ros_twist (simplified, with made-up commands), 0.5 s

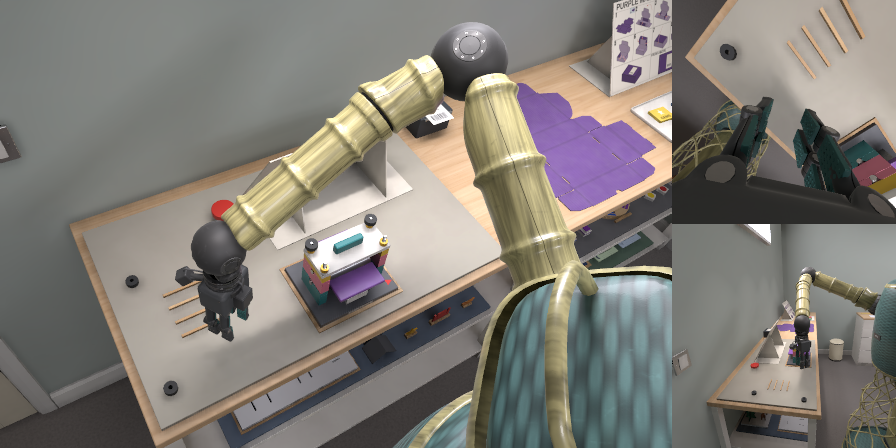R 593 2 151, 0 -1 -100, 39 -92 0, 39. Base. Camera 130 248 1097, 43 -46 -78, -65 -76 10

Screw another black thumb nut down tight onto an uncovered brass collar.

twist: {linear: {x: -0.005, y: 0.190, z: -0.096}, angular: {x: -0.01, y: 0.00, z: 0.68}}
gripper: {position: 0.040}
cmd_vel: {linear: {x: 0.000, y: 0.000}, angular: {z: 0.000}}
